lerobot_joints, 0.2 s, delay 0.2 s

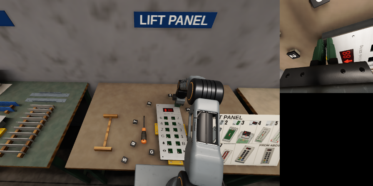R joints 9 54 80 0 46 89, 597 -82 53, 1 0 -100, -99 14 -1, 7. Torso joints 579. Base. Camera 21 170 758, 70 3 -72, 4 -100 0
{"j1.pos": 8.6, "j2.pos": 53.9, "j3.pos": 80.0, "j4.pos": -0.2, "j5.pos": 45.6, "j6.pos": 89.3, "grip.pos": 8, "t1.pos": 578.7, "forward.pos": 0.0, "left.pos": 0.0, "turn_left.pos": 0.0}

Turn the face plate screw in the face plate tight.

{"j1.pos": 8.5, "j2.pos": 53.9, "j3.pos": 79.9, "j4.pos": -0.4, "j5.pos": 45.7, "j6.pos": 144.0, "grip.pos": 0, "t1.pos": 578.7, "forward.pos": -0.1, "left.pos": 0.0, "turn_left.pos": 0.0}
